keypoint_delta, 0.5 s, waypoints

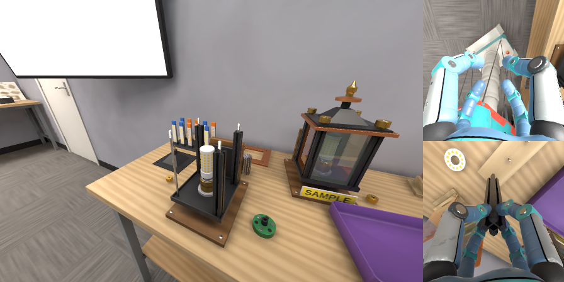R 729 151 150, 0 100 0, -89 0 46, 11, tips 0 -12 122, 12 0 123, 0 12 123, -13 0 122. L -351 -17 60, -2 100 -1, -29 0 96, 35, tips 0 24 123, 24 0 123, 0 -25 123, -24 0 123. Base. Head -7 24. Camera 1125, 0 41 91, 100 0 0

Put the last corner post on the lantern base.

R316444532486500500515500501t500528477i460500459m500460460r539500462 L500500500498500504501500496t500499500i500500500m500499500r500500500 B500500500 E500500
